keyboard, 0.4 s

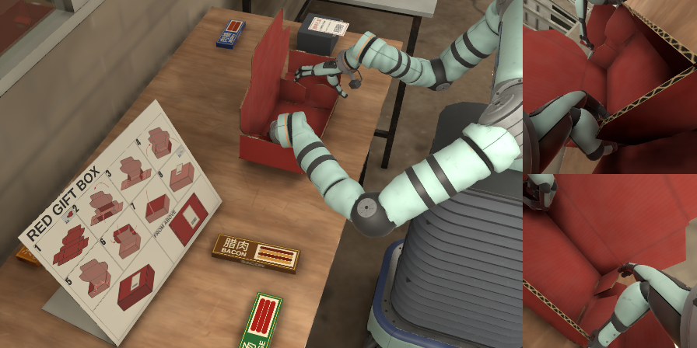R 161 963 1252, -8 99 13, -92 -12 38, 81, tips 11 -32 89, 18 110 89, 4 110 91. L 30 1008 1069, -25 96 8, 11 11 -99, 0, tips 6 -27 90, 17 -37 88, 6 -42 54. Base. Camera 1033, 0 72 70, 100 0 0

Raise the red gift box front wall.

R> a1 f1 thumb 2 1 0 L> a3 r15 w1
